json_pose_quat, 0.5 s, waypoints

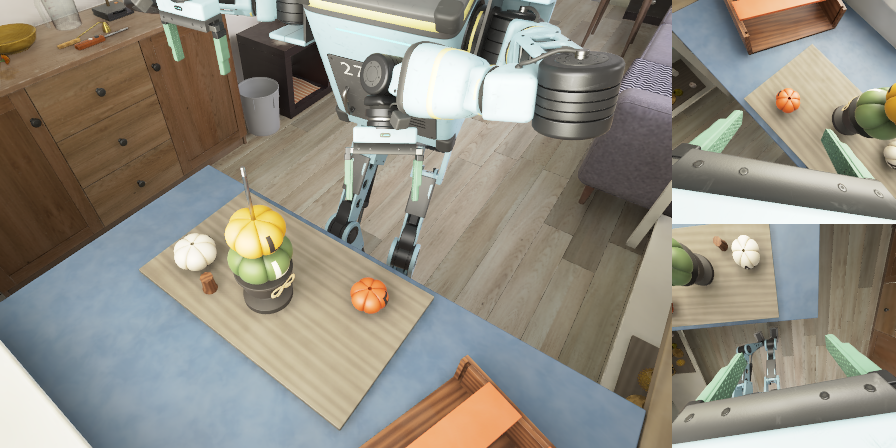R 362 -283 361, 1 0 -100, 0 -100 0, 110. L 396 143 217, 49 26 -83, 46 -89 0, 110. Base. Camera 952 360 759, -60 -34 -73, -49 87 -1
{"right": {"position": [0.362, -0.283, 0.361], "rotation": [0.002, 1.000, 0.000, 0.005], "gripper": 0.110}, "left": {"position": [0.396, 0.143, 0.217], "rotation": [0.070, -0.930, -0.224, -0.282], "gripper": 0.110}, "base": [0.000, 0.000, 0.000]}

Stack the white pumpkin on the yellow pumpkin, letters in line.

{"right": {"position": [0.362, -0.282, 0.361]}, "left": {"position": [0.397, 0.143, 0.217], "rotation": [0.071, -0.930, -0.224, -0.281]}, "base": [-0.005, -0.031, 0.131]}
